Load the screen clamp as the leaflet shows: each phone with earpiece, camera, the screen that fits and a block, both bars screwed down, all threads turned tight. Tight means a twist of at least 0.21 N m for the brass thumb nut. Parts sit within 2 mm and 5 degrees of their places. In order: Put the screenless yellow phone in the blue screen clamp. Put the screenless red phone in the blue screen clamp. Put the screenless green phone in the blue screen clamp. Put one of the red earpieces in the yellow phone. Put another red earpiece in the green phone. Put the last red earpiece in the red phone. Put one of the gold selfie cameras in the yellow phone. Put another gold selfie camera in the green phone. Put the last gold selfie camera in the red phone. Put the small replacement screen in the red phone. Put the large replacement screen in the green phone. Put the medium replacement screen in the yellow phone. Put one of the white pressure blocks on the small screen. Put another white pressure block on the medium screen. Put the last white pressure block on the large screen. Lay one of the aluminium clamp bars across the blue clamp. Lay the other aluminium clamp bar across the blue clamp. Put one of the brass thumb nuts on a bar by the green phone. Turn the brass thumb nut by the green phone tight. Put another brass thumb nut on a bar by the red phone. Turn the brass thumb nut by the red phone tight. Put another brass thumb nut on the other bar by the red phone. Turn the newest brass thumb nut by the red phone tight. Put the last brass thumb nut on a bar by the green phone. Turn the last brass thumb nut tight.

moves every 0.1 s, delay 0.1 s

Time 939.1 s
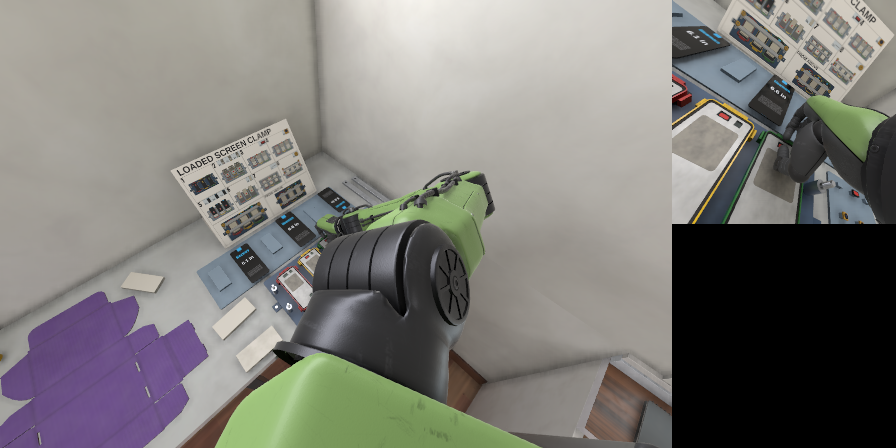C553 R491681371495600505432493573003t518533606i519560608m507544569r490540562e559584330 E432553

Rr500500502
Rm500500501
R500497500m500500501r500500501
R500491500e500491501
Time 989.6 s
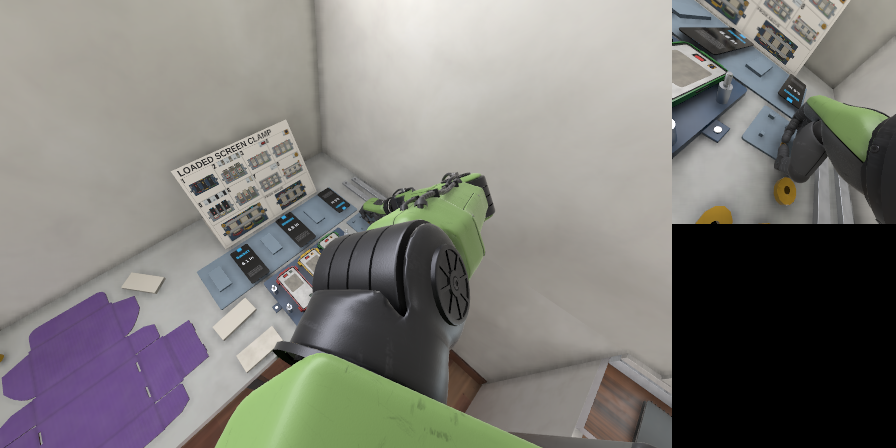C553 R531685394495600505430493571000t518535606i519554608m507544571r490541563e560585329 E432553

Rt500504498m500500497
Rm500500497r500500497
hold
Rm500500497r500501498
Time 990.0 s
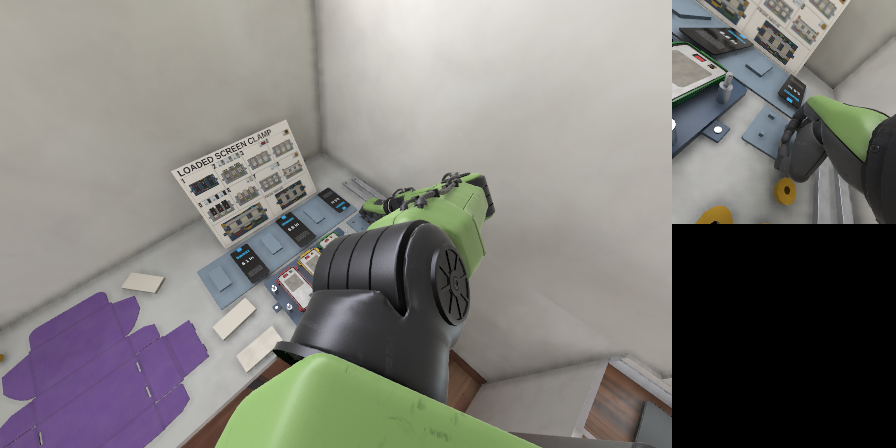C553 R531685394495600505430493571000t518535606i519554608m507544567r490541559e560585329 E432553

R500498500
R500492500e500492500
R500484500e500484500
R500477499e500477500
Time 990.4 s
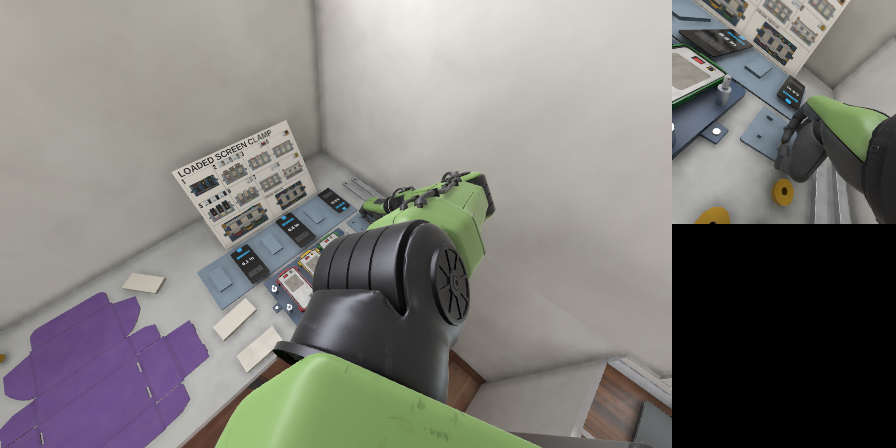C553 R531685394495600505429493571000t518535606i519554608m507544564r490542558e560586329 E432553

R500476498e500476500
R500480499e500480500
R500488499e500489500
R500496500
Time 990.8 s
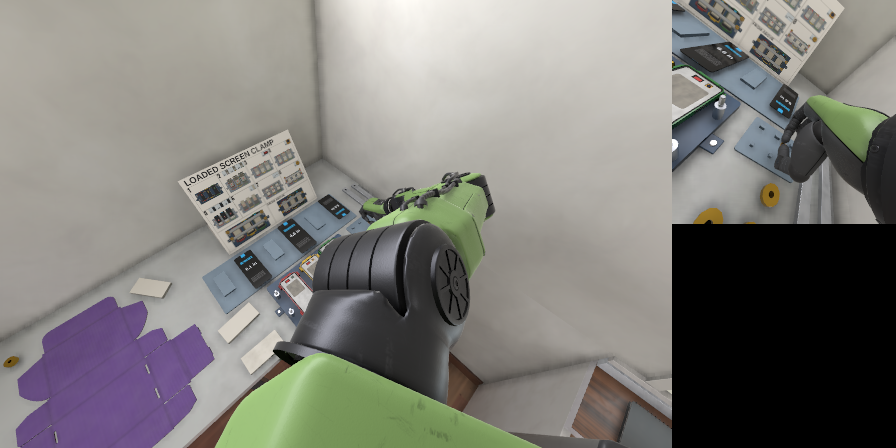C553 R531685394495600505430493571000t518535606i519554608m507544564r490542558e560586329 E432553

hold
hold
hold
R497499500
R486498501501498500500
